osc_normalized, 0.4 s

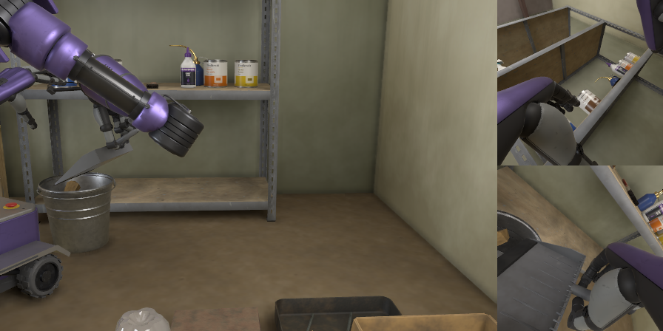R 631 -268 416, 2 -23 -97, 97 22 -3, 3, tips 29 61 195, 32 103 197, 11 79 109, -18 75 98, -39 73 89. L 636 93 560, 86 13 -50, -51 27 -82, 168, tips 26 19 216, 37 -183 218, 7 -183 219, -22 -184 213, -49 -181 180. Camera -683 -1417 774, 87 42 -24, 44 -90 1

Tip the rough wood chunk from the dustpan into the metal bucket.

[-0.002, 0.001, 0.001, 0.000, 0.009, -0.001, 1.00, 0.000, 0.000, 0.000, 0.000, 0.000, 0.000, 0.000, 0.000, 0.000, 0.000, 0.000, 0.000, 0.000, 0.000, 0.000, 0.000, 0.000, 0.000, 0.000, 0.000, 0.000, -1.00, 0.000, 0.000, 0.000, 0.000, 0.000, 0.000, 0.000, 0.000, 0.000, 0.000, 0.000, 0.000, 0.000, 0.000, 0.000]
